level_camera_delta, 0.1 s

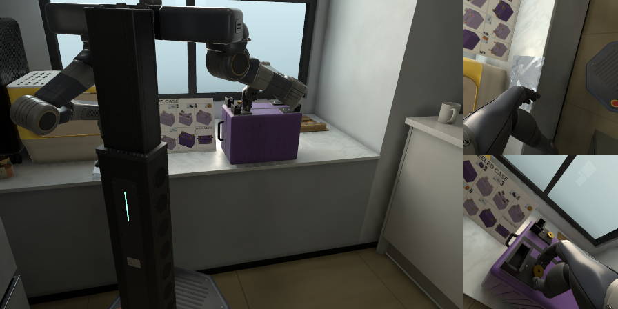R 89 430 1508, 0 100 1, -26 -1 96, 20, tips 14 29 124, 24 64 125, 6 64 125, -10 41 63, -21 40 57. L -485 579 1149, -38 86 -34, -23 -44 -87, 96, tips 15 12 123, 21 -106 124, 4 -106 125, -13 -107 122, -28 -104 102. Base. Camera 1392, 1 41 91, 100 -3 0

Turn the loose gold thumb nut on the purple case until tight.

R498501500500533500484t504519494i499491497m499492497r500500498l501500499 L500500500500500500500
